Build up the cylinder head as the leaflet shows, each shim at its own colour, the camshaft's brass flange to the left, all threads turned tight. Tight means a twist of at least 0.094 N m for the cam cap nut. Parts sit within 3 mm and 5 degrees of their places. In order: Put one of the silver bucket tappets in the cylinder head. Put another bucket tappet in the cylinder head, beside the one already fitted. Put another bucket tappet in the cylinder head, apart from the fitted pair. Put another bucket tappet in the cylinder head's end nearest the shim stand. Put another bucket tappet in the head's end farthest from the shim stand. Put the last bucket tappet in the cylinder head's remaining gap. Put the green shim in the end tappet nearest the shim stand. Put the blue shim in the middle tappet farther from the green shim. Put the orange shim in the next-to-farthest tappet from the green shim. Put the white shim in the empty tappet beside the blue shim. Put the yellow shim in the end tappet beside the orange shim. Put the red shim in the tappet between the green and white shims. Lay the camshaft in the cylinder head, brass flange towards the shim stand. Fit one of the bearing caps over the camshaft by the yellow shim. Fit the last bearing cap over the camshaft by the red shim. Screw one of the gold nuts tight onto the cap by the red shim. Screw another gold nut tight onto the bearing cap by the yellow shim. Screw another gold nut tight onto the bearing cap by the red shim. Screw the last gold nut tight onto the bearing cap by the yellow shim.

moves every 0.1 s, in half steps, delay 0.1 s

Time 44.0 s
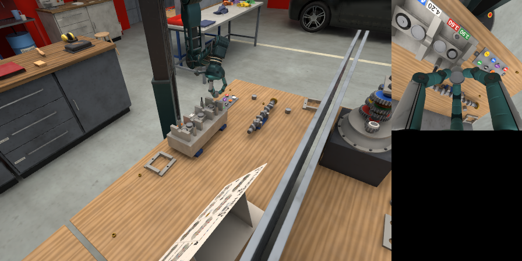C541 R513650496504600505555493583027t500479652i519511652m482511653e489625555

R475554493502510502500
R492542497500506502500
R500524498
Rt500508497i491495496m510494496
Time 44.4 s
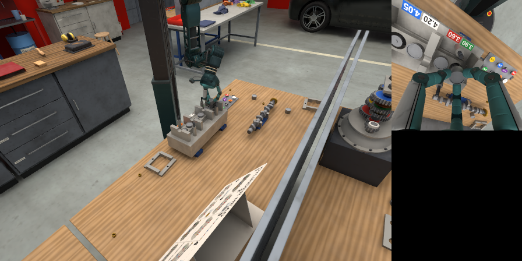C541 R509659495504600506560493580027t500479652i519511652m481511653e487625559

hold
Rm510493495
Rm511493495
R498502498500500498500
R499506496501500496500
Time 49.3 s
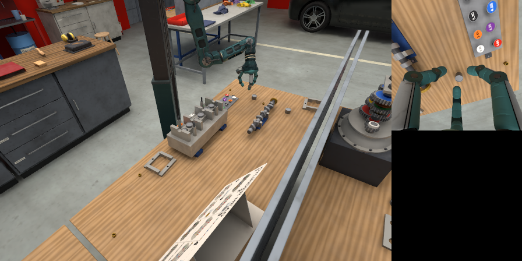C541 R575670549501600501502499600048t500468652i528516653m472516652e510623556

R552546545500534500500
R538544531500538500500
R527544522500536500500
R520550517500530500500
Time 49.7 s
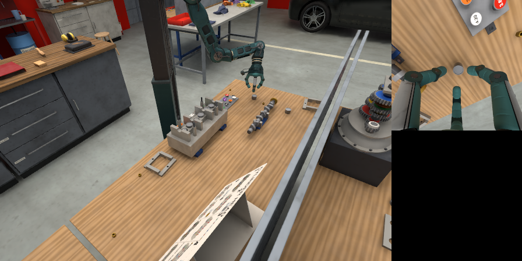C541 R584680556500600500528500596048t500468652i528516653m472516652e524618560

R515552512500520500500
R507548507
R502536502500502500500
R500516500
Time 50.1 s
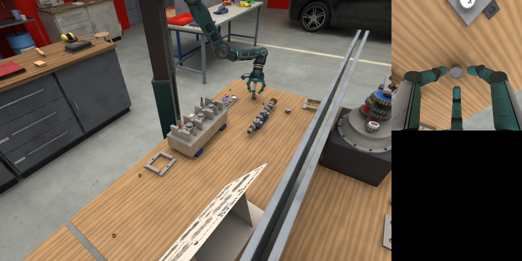C541 R586690558500600500537500593048t500468652i528516653m472516652e530615561

hold
hold
hold
R500508500t500505500i495497500m504498500
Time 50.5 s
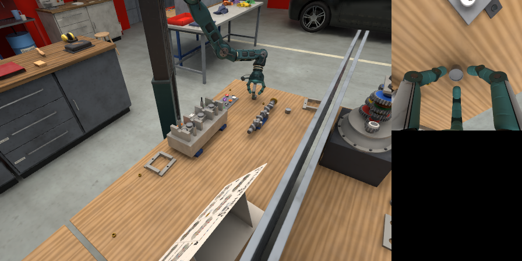C541 R586690558500600500537500593048t500468652i528516653m472516652e530615561

R502516500
R502516500t500505500i495497500m504498500
R500510500t500505500i495497499m504498500
Rt500504500i495497499m504498500
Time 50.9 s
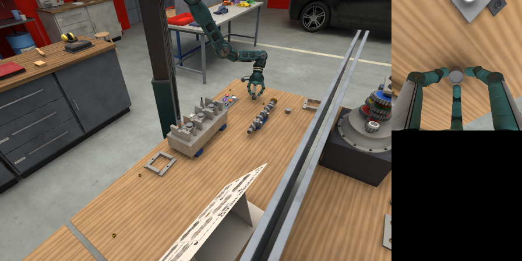C541 R586693558500600500537500593036t500474652i523513653m476514652e531614561

Rt500505500i495497500m504498500
R500500500t500505500m504498500
Rt500501500i499500500m501499500
Rt500504498i494497497m506496497
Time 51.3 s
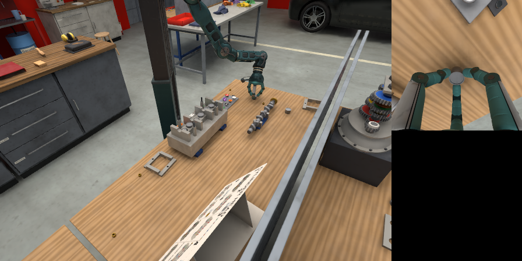C541 R586693558500600500537500593030t500477653i520511653m479512653e531614561

Rt500508496i489494494m512493494
Rt500511495i487492493m514492493
hold
hold
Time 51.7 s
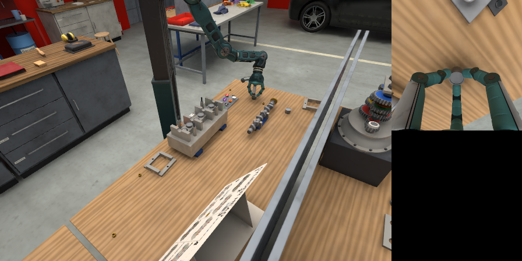C541 R586693558500600500537500593027t500478652i518511652m480512652e531614562

R500496498t500509496
R497480496
R488462486
R470458466500502500500
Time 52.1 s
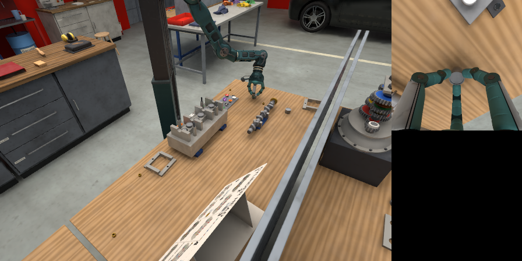C541 R585689557500600500537500593027t500478652i518511652m480511652e528616560

R449460443
R433466427500502500500
R428472420500502500500
R428476418500504500500
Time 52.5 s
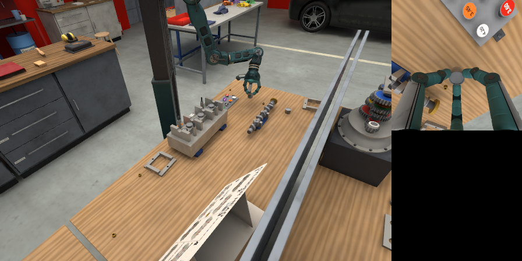C541 R572681542500600500538500592027t500478652i518511652m480511652e513622554

R432478422500504502500
R440482434498504502500
R453486447
R474492470
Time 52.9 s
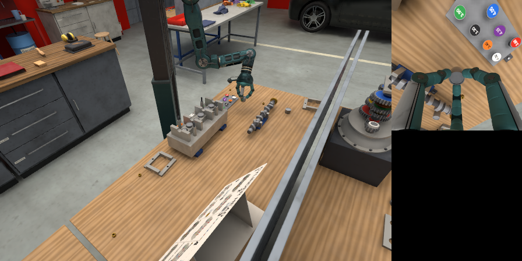C541 R559677528500600500541500591027t500478652i518511652m480511652e501624551

hold
hold
hold
hold
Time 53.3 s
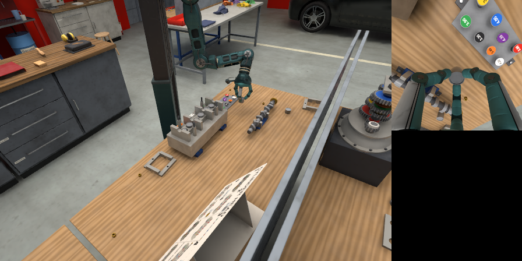C541 R558677526500600500541500591027t500478652i518511652m480511652e500625551

R500500500 B501500499
B506500489
B514500473
R502500498500502500500 B524499455
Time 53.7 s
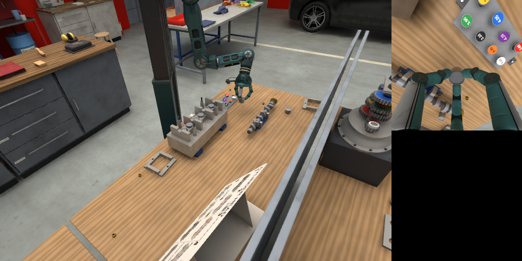C541 R559677523500600500544500590027t500478652i518511652m480511652e502625550

R506502497 B531498444
B533498440
B530499446
B524499457
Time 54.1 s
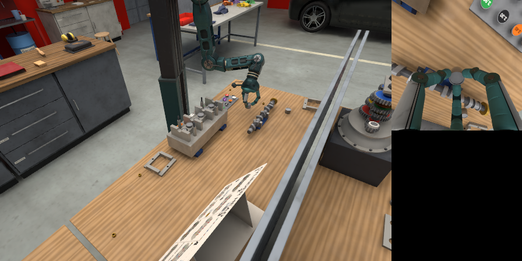C541 R567677506500600500560500580027t500478652i518511652m480511652e515625543

B516500472
hold
R497498504
R499498504
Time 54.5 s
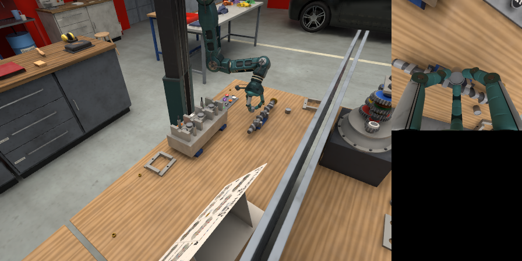C541 R568677501500600500564500577027t500478652i518511652m480511652e518625541

hold
hold
hold
Rm512494495
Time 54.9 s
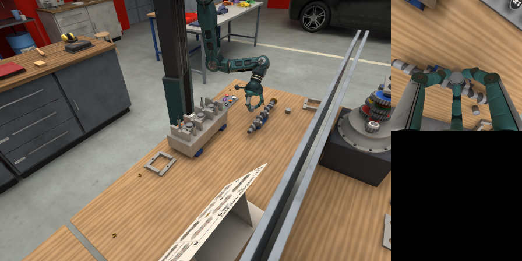C541 R568677502500600500563500577027t500478652i518511652m480511652e518625541

hold
hold
R493480495
R486464484
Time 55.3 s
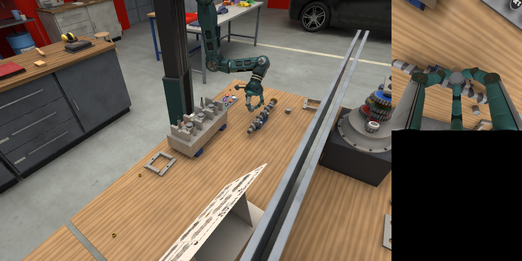C541 R567674501500600500563500577027t500478652i518511652m480511652e518625541

R472456467500498500500
R456456451
R440460439498506502500
R429464432498516502500
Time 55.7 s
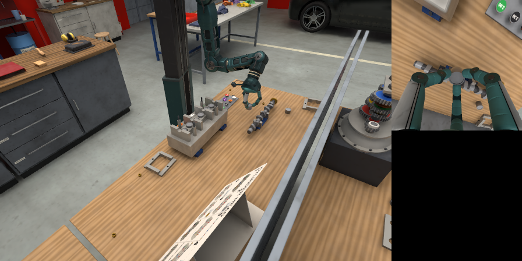C541 R556665490500600499565501576027t500478652i518511652m480511652e516625540

R425466433498520500500
R425468433498520500500
R421470435498524502500
R420470440498526502500
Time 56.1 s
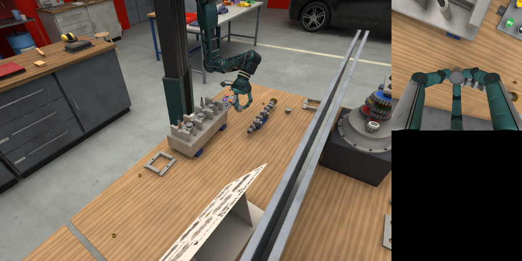C541 R539659475500600499577501563027t500478652i518511652m480511652e516625537

R418470442498526502500
R414468444498526500500
R413470448498528500500
R411470451498528502500
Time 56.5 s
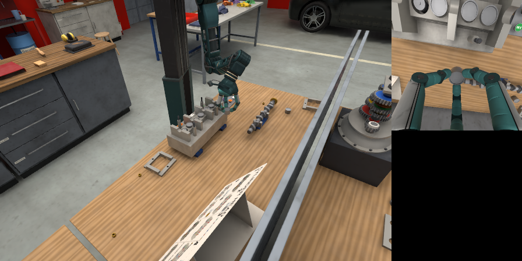C541 R523653465500600499587501549027t500478652i518511652m480511652e516624529

R409470453498526502500
R408470457498524502500
R406470461498524502500
R405472466498524502500
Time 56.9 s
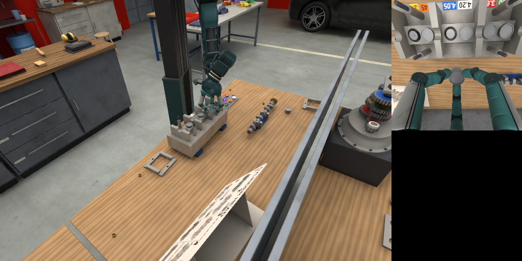C541 R503646456499600498595502531027t500478652i518511652m480511652e513621519

R403474470498526500500
R406478472498530500500
R410502477500532502500
R419530482500532502500
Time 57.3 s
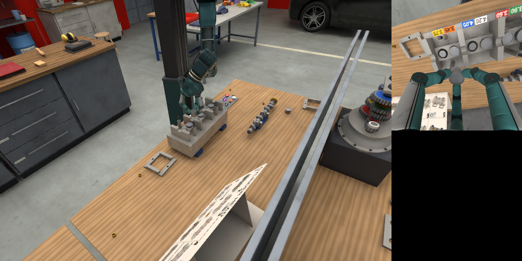C541 R482643449499600498599501510027t500478652i518511652m480511652e506618510

R446554489498528500500
R471566496498520500500
R490560501498512502500
R498544502498506502500
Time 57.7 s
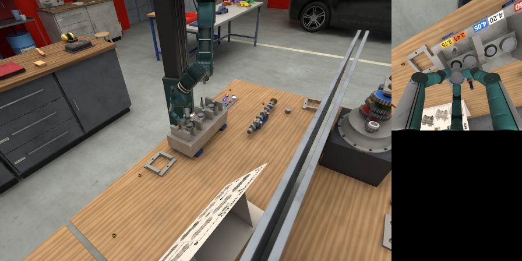C541 R474656448498600498600501494027t500478652i518511652m480511652e503618510

R502522502
R502506500
hold
hold
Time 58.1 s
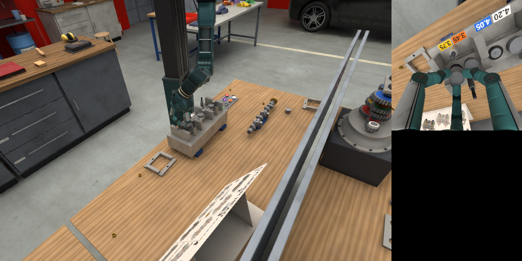C541 R474659448498600497600502493027t500478652i518511652m480511652e504618511

hold
R500504500498502502500
R500508500
R500510500498500502500
R500510498
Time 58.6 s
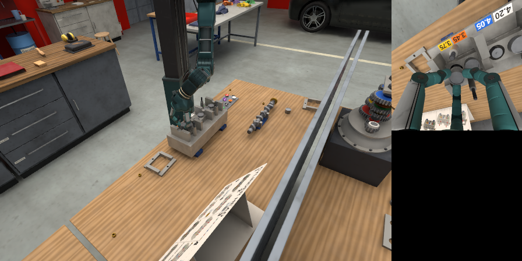C541 R474660448497600496600503492027t500478652i518511652m480511652e504619512

R500510500
R500510500
R500508500
hold
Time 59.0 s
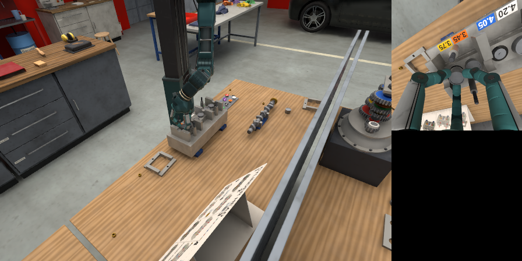C541 R474662447496600496600503493027t500478652i518511652m480511652e504619512

R500502502
hold
hold
Rt500506498i491495496m509496497
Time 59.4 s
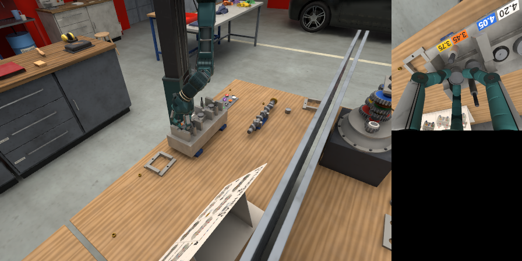C541 R474663448496600496600503493027t500478652i518511652m480511652e504619513

Rt500502499i497499499m503499499
Rt500499500i501500500m499500500
Rt500499500i501501500m499501500
Rt500498500i501501500m499501500
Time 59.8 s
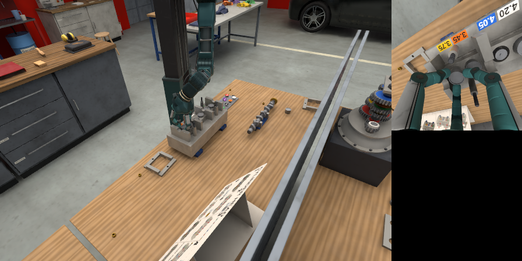C541 R474663448496600496600503493031t500476652i520512652m478512652e504619513

Rt500498500i502501500m498501500
Rt500494500i506503500m495503500
Rt500493500i507504500m494503500
Rt500494500m494504500
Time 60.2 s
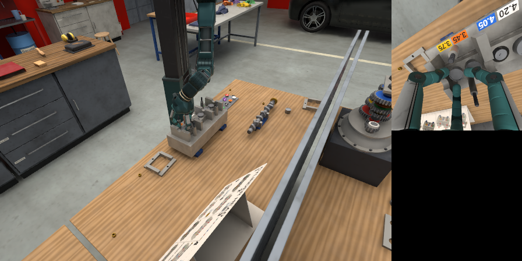C541 R474663448496600496600503493042t500471652i526515652m475514652e504619513

Rt500495500m494503500
Rt500495501m495503501
hold
Rt500496501m496502501
R498498496t500496501m496502501
R498494498t500496501
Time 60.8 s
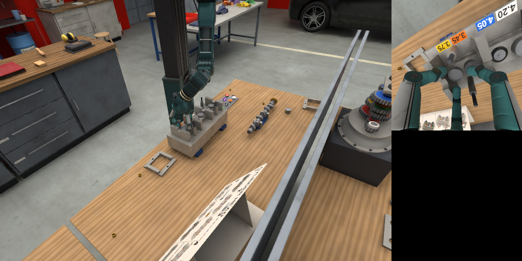C541 R474663448496600496600503493047t500468652i527516652m472516652e504619513

R498488498
R498480498t500497501
R500464498500494502500m502499500
R504450498500488502500m503498500
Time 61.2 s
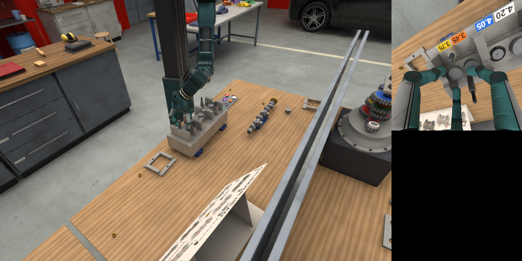C541 R474659448496600496600504493052t500466653i527516652m469518653e504619512

R516434498502480500500t500501500
R532428500502474500500t500503499
R563446500502468500500
R591476503502464500500
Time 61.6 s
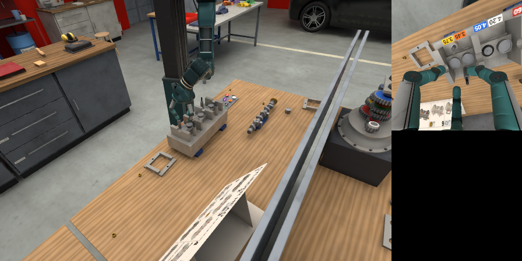C541 R479645448496600496599504509049t500467653i527516652m472516653e506618511

R605504505502464500500
R606520507502466500500
R604528511502466500500
R604528513502464500500
